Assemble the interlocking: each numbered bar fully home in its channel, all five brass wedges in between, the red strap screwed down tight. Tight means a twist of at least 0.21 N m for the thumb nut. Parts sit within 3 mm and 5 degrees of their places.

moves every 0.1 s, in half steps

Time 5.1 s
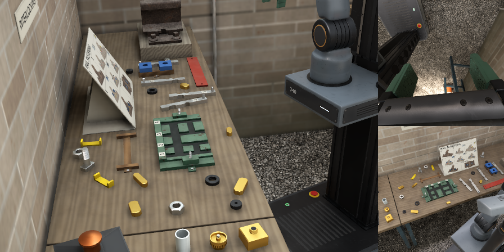C529 R584642758499600500456500590094e612566681

R500500500500500500460
R492506494
R479516485500502500500
R457534472500506500500
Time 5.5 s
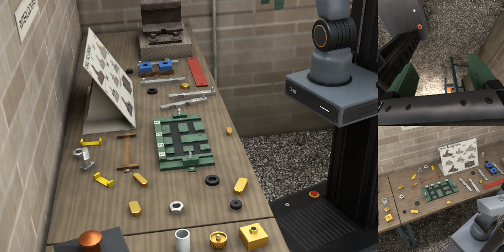C529 R581644756499600500457500590084e611566681

R436550458500508500500
R420562447500508500500
R412568439500510500500
R410570437500510500500
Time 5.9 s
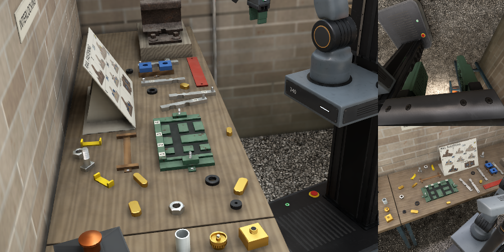C529 R565657744500600500463500593054e606567681

R410572437500510500500
R410572439500510502500
R410572439500512502500
R408574437500512500500
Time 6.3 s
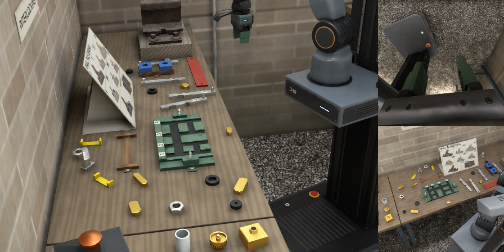C529 R546672731500600500471500596054e595571683

R406574438500510500500
R408572437500510502500
R408572437500510502500
R406568438500512500500
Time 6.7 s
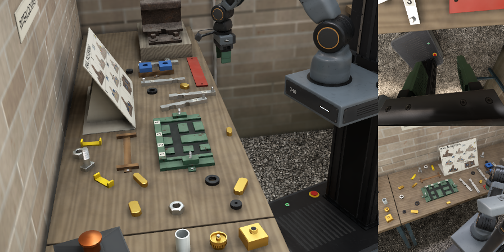C529 R529686720500600500477500597054e581579684

R404562438500512500500
R408552439500510502500
R418538445500508502500
R436524458500508502500
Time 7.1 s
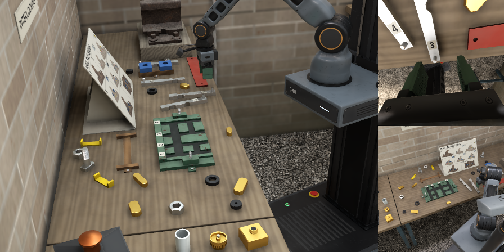C529 R509697706501600500485500599054e567589681

R455514472
R475506485
R490500494
hold
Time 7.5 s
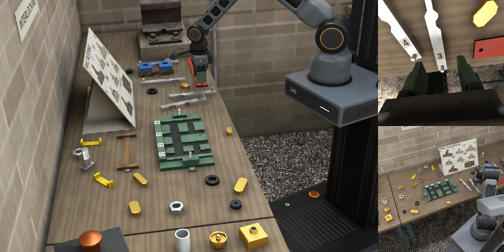C529 R504698703500600500487500599054e563592679

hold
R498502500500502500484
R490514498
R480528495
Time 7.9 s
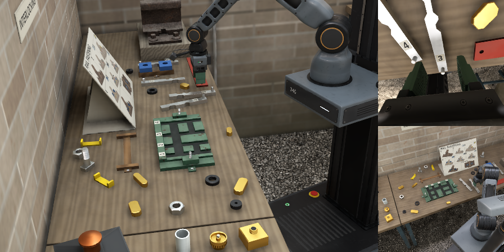C529 R503700702500600500488500599054e562593679

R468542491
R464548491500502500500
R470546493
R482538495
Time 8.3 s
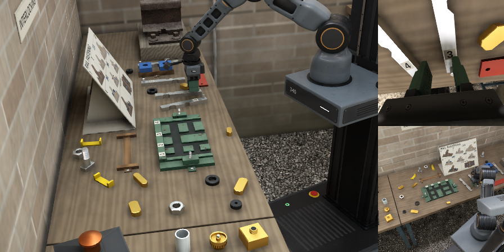C529 R496708701500600501489499599038e556602679

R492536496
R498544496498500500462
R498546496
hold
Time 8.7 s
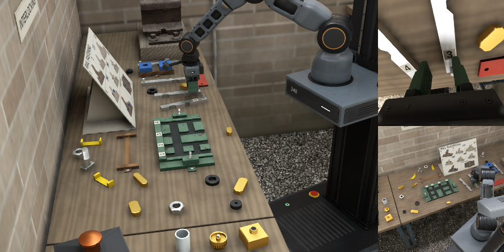C529 R496708701502600504489496599036e555603679

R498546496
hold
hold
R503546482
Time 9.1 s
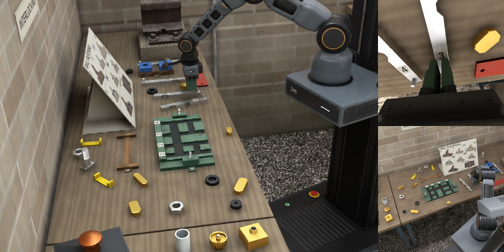C529 R495708703501600504489496599007e555604679

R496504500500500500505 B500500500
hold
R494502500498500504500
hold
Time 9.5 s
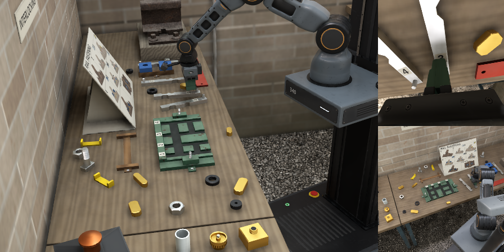C529 R495709702502600505488495599000e555604679

R500496502498500502500
hold
R500498502500500500540
R498488500500500500540
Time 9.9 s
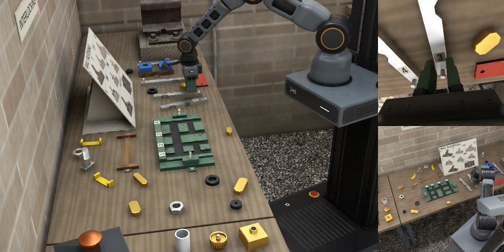C529 R495708703502600504488496599025e555604679

R496476498500500500534
R488470498496502502500
R478472499494504502500
R472480499494506502500
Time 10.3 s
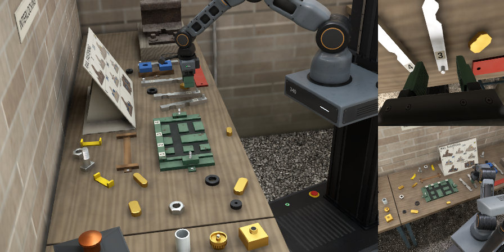C529 R491702703500600502490499600053e556602679

R476490499494504502500
R484496499
hold
hold
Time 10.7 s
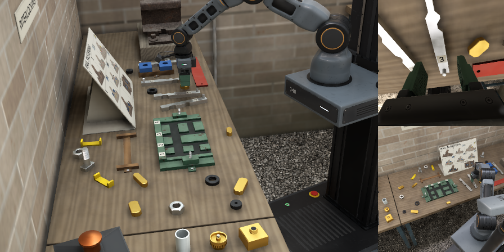C529 R489701702500600499492501600054e555604679

hold
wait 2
R490510500500502500484
R478522499
R466534495
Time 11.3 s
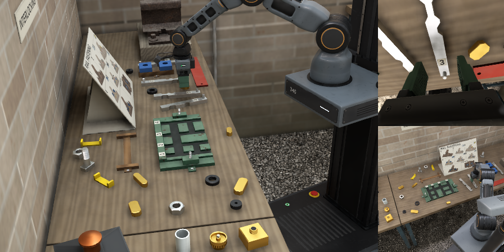C529 R487703702499600499492501600054e554607680

R462538496
R470538495
R482534499
R492528498502500500500
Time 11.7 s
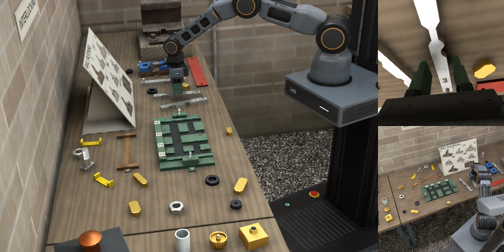C529 R480711701500600499492501600038e549617680

R498524500
hold
hold
R500500500
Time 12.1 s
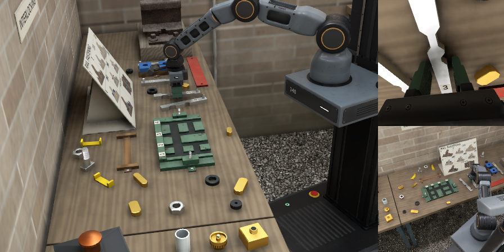C529 R480714701500600500492500600038e549619680

R500500500500500500462
hold
R500500500
hold
hold
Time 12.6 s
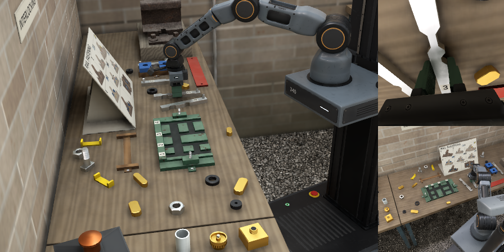C529 R480714701500600500492500600024e549619680

hold
hold
hold
R500484500
R500464500
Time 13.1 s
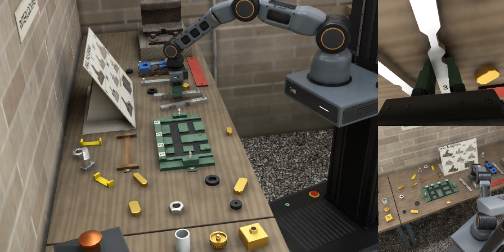C529 R480713701500600500492500600024e549619679

R500434500
R504410498500506500500
R514404489500528500500
R527418479500554500500
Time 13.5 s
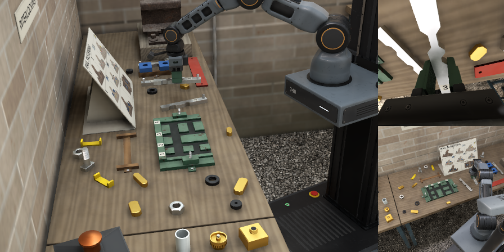C529 R481698701500600500500500600024e553608678

R535444473500572500500
R537464470500576500500
R533480475500566500500
R527486479500554500500
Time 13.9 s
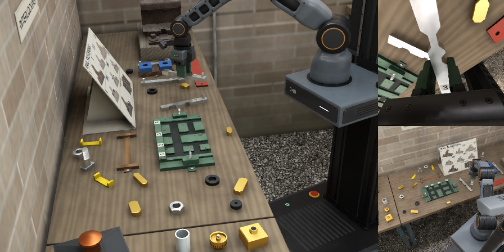C529 R489690695500600500553500585024e558596675

R519492485500538500500
R512494490500524500500
R506494496500512500500
hold
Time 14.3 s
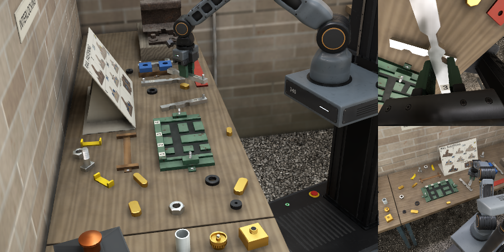C529 R491689693500600500566500575024e560593673

R500496500
hold
hold
B501500504
B503500510
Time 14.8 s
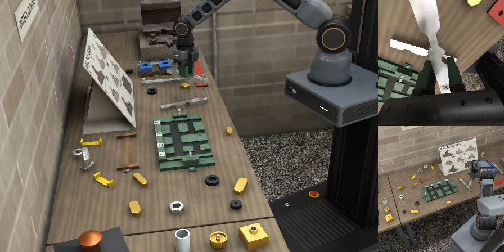C529 R491689692500600500566500575024e560593673

B506500518
B509500525
R500496498 B511500532
B514500539
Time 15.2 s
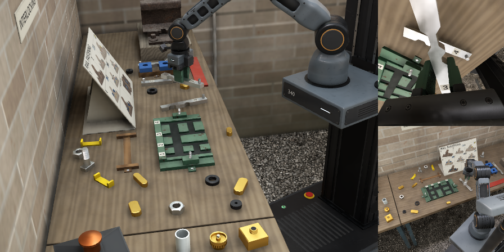C529 R486689679500600500560500580024e556593667

B516501546
B518501552
R500498498 B519501557
B522501561
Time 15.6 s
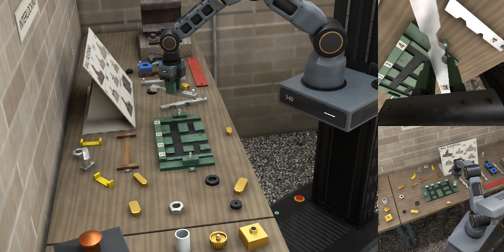C529 R478689652499600500547500588024e550593652

R500496498 B524501567
B525502571
B527502577
R501496498 B528502580
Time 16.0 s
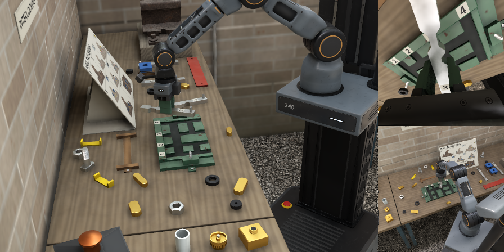C529 R475689614499600500527500596024e545593629

B529502581
B529503584
R502496501500498500500 B530503586
B530503587
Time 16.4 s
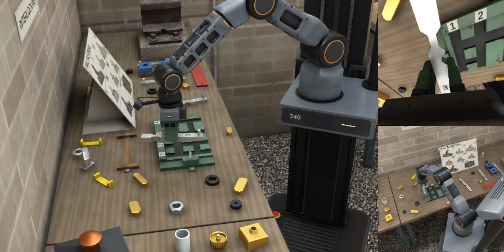C529 R480689575500600500505500600024e546593602

B531503586
B531503587
R501496499 B531503585
B530503583
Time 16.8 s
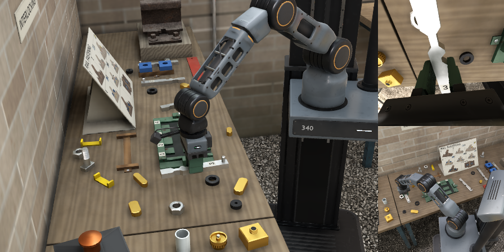C529 R499689526500600500476500597024e553593574

B529503582
B528503580
B527503577
B526502572
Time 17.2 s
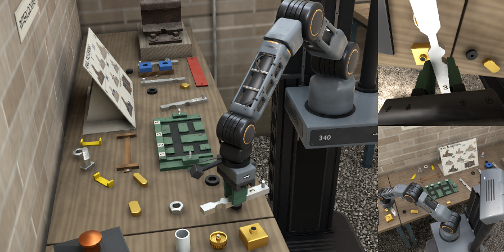C529 R525689492500600500454500589024e566593551

B525502569
B523502566
R501496502 B522502563
B519502555
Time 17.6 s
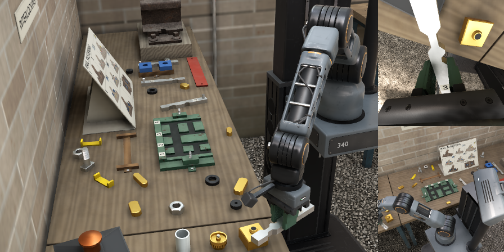C529 R550689469500600500438500579024e581593535

B518502549
R498496500 B515502543
B513501537
B510501530
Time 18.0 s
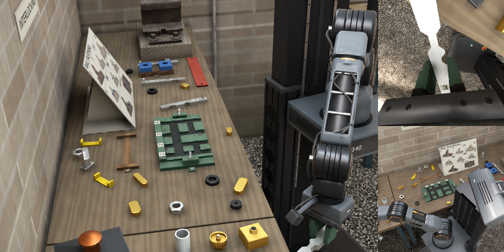C529 R568689458500600500429500571024e592593526

R498496502500502498500 B508501524
B506501519
R498496502 B503501511
B499501504
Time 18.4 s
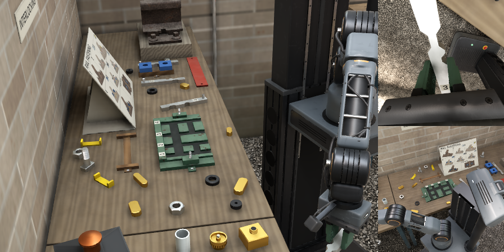C529 R575689454500600500427500568024e596593522

B493501499
B486501496
B478501494
B470501492
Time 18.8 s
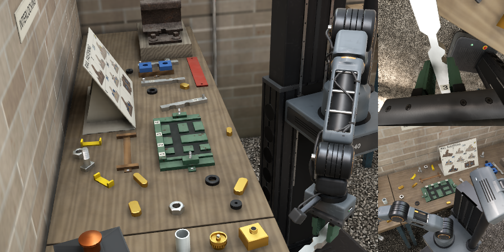C529 R569689460500600500429500570024e592593528

B464501491
B457501488
B451501485
B445501482
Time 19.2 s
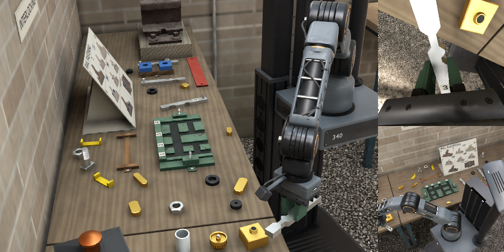C529 R555689479500600500433500574024e582593545

B439501478
R498496502 B435501475
B431501473
B429501472
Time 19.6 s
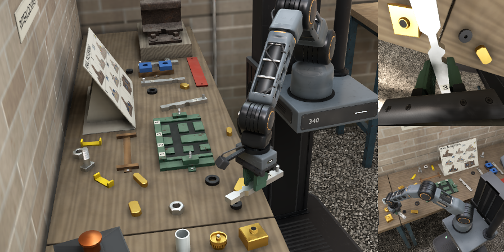C529 R533689513500600500440500580024e568593572

B426501469
B425501467
B425501466
B427501466
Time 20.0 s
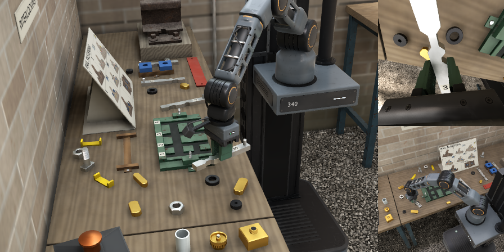C529 R514689550500600500448500585024e555593605

R500496500 B428501466
B430501466
B432501467
B437501469
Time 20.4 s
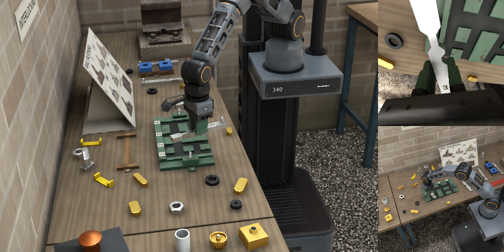C529 R500689587500600499456501590024e545593638

B442501471
B447501474
B452501477
B458501480
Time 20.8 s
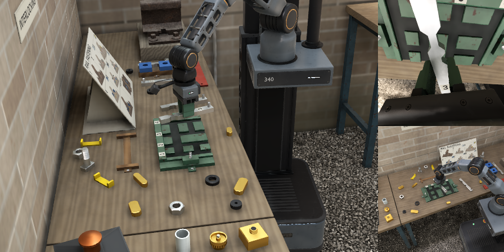C529 R491689615500600500463501593024e540593664

R502496499 B466500483
R502498496 B473500487
B481500491
B488500493
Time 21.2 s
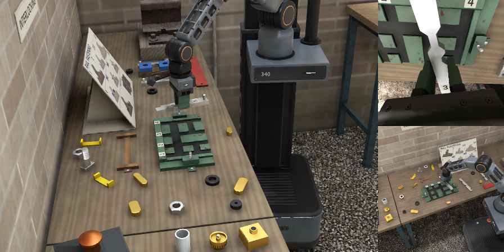C529 R488689628500600499466501594024e538593678

hold
hold
hold
hold
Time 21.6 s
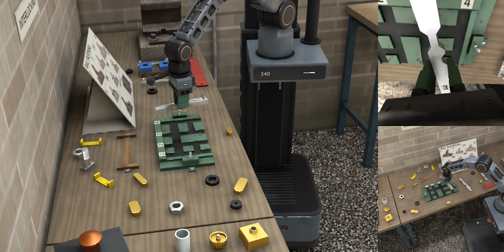C529 R487689629500600500466500594024e538593679

hold
hold
R507506489500506500500
R513516476500514500500
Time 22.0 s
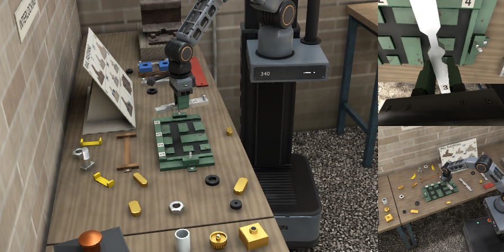C529 R488690627500600500469500595024e538594679

R519526462500522500500
R522530456500526500500
R519526462500522500500
R517518473500516500500
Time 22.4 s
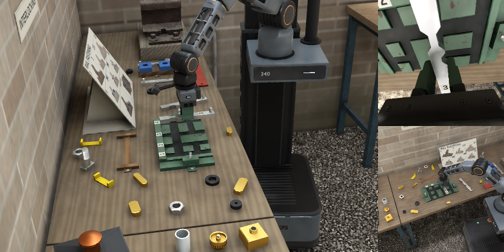C529 R492696620500600500484500599024e538599673

R507506489500508500500
hold
hold
hold
R504516502
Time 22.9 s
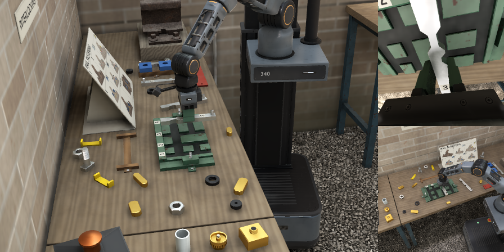C529 R493698618500600500487500599024e538600672

R507534503500502500500
R509546504
R507540503497502499500
R505536504
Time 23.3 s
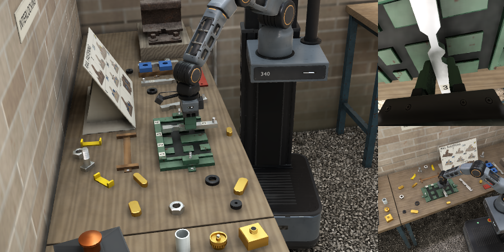C529 R494705619500600500488500599024e537604670

R501526502
R496518500
R490508499
hold
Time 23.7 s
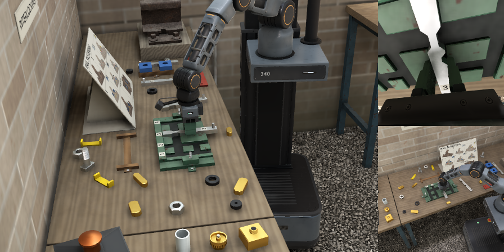C529 R493711619500600499489501599024e536607670

hold
R497500499500500500510
R497500499500500500508
hold
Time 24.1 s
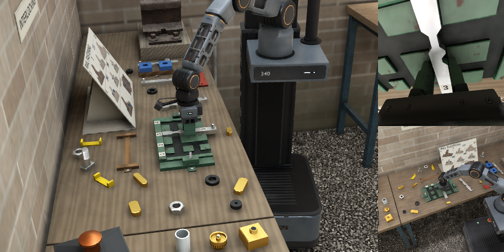C529 R493711619500600499489501599033e535608670

hold
hold
hold
hold
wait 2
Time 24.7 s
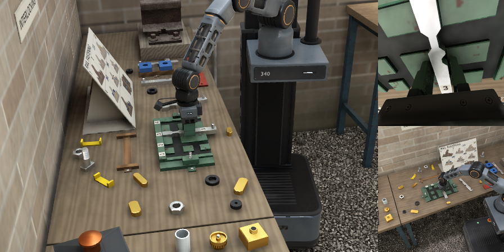C529 R493711619501600499489501599032e535608670

R500482500
R501462502
R498434513
R495422531500500500522
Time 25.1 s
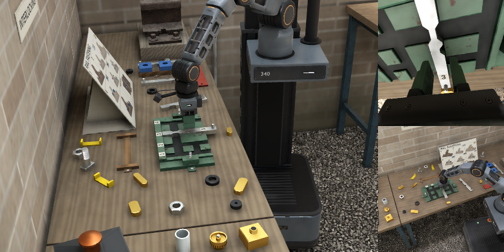C529 R493702621500600499489501599032e537603672

R491438569
R485466605
R481490622
R482498624
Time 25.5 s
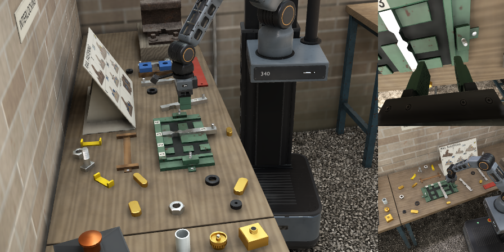C529 R489695642500600498489502599049e537590683

R483502625
R483500625503500501500
R481500626
R482500624
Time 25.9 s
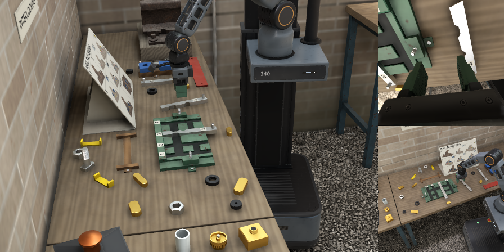C529 R486695665500600499489501599054e536584695

R480500625
R482500624
R481500626
R481502626
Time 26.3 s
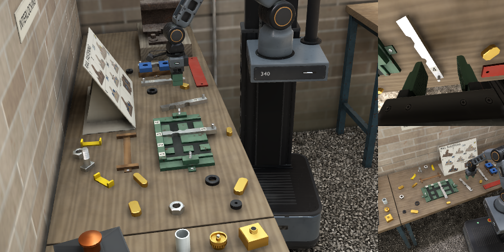C529 R481695694500600499489501599054e534580708

R481502626
R482502624
R482508624
R481518619
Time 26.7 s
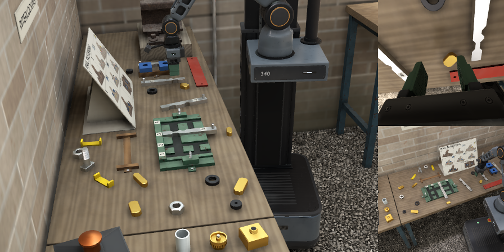C529 R478696717500600499489501599054e532580721

R484526604
R486528584
R489522558
R492516537
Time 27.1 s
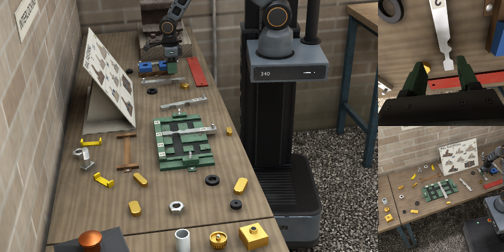C529 R475701736500600500489500599054e528584730

R497508518
R499504505
hold
hold
R487508498500498500484
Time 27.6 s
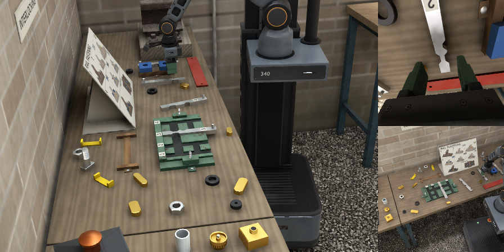C529 R475702737500600500489500599054e527585731

R475518497
R461530498
R456536497
R466536498
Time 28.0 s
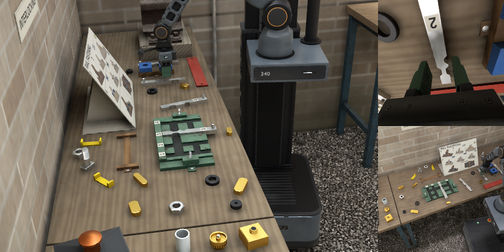C529 R468708737500600500488500599038e521592731

R480532498
R493528500
R497524499
hold
